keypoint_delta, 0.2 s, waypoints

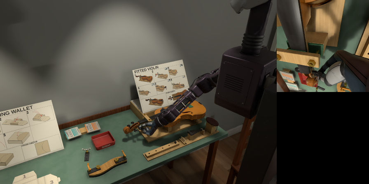R 3 814 1021, -98 9 19, 8 99 -11, 0, tips 10 33 103, 14 45 106, 6 38 53, -8 36 47, -19 35 43. Base. Camera 903, -1 49 87, 100 1 0

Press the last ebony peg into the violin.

R499500496501494500501503500t510530483i508464478m500500500r500500500l500500501 B500500500
